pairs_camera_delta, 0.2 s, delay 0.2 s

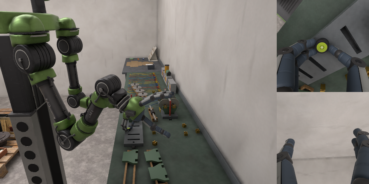R 95 76 620, 91 14 -39, 0 -94 -35, 126, tips 0 -75 146, 12 74 147, -12 74 147. L -66 258 1329, 1 94 33, 71 -24 67, 24, tips 0 20 143, 12 -24 146, -12 -19 145. Base. Camera 1600, -2 -94 -35

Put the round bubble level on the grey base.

R: position x=+0 y=+0 z=+0 index index_x=+0 index_y=+0 index_z=+0 middle middle_x=+0 middle_y=+0 middle_z=+0 | L: position x=+0 y=+3 z=+1 rotation rx=-0.1 ry=+0.0 rz=+0.2 grip=+9 thumb thumb_x=+0 thumb_y=+7 thumb_z=+2 index index_x=+0 index_y=-2 index_z=+0 middle middle_x=+0 middle_y=-1 middle_z=+0 | base forward=+0 left=+0 turn_left=+0.0
